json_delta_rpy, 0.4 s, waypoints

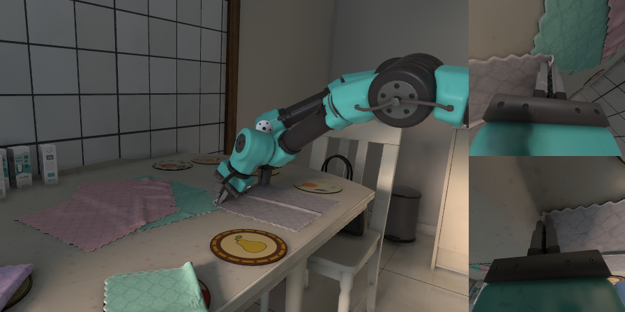R 841 -309 25, 6 0 -100, -97 24 -6, 4. L 888 -84 26, 51 -18 -84, 83 -17 54, 4. Camera 496 779 340, 38 -90 -20, -92 -39 3

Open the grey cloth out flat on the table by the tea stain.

{"right": {"position": {"x": 5.6, "y": -1.5, "z": -2.7}, "rotation": {"roll": 0.0, "pitch": 0.0, "yaw": -0.1}, "grip": 0.01}, "left": {"position": {"x": 5.8, "y": -1.0, "z": -2.2}, "rotation": {"roll": 0.0, "pitch": -0.2, "yaw": 0.0}, "grip": 0.07}}
